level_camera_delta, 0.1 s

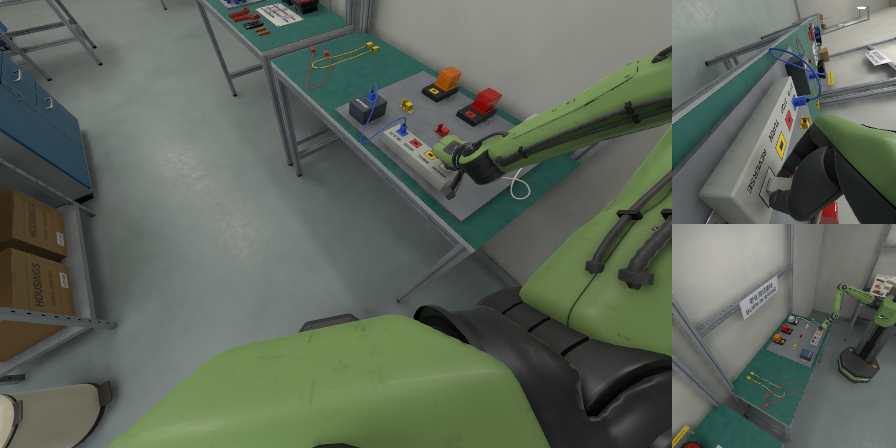R 328 480 475, 52 78 35, -52 -4 86, 4, tips 15 33 124, 16 59 125, 7 45 62, -10 43 56. Base. Camera 539, 0 87 49, 100 0 0

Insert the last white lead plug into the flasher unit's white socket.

R503505500499500500496t507529488i505473488m500500500r500500500 B500500500
